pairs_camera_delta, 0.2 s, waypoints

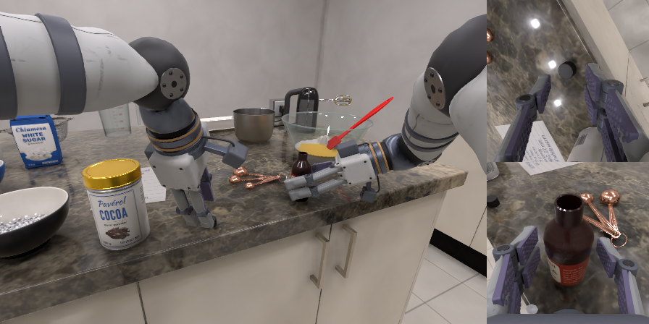R 118 41 532, -86 30 41, 30 -35 89, 68. L -67 72 409, 9 69 72, -19 72 -67, 40. Camera 274, 0 -93 -37

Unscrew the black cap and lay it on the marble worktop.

R: position x=+5 y=+0 z=-2 rotation rx=+0.0 ry=+0.1 rz=+0.0 | L: position x=+1 y=-1 z=-2
